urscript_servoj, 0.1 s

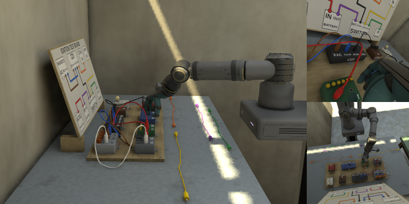R joints -78 83 -86 97 67 49 48, 556 126 90, 19 12 -97, 57 -82 0, 13, tips 14 21 91, 15 57 91, 5 36 62. Torso joints 520. Base. Camera 536 1353 470, 1 -97 -26, -100 -1 1
servoj([-1.3658, 1.4514, -1.5063, 1.6947, 1.1677, 0.8638, 0.8366])
rq_move(214)
set_thumb([0.014, 0.021, 0.091])
set_index([0.015, 0.057, 0.091])
set_middle([0.005, 0.036, 0.062])
set_torso([0.520])
set_base([0.000, 0.000, 0.0000])

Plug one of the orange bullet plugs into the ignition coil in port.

servoj([-1.3743, 1.4298, -1.6067, 1.7603, 1.0827, 0.9072, 0.7308])
rq_move(217)
set_thumb([0.014, 0.022, 0.091])
set_index([0.014, 0.057, 0.091])
set_torso([0.521])
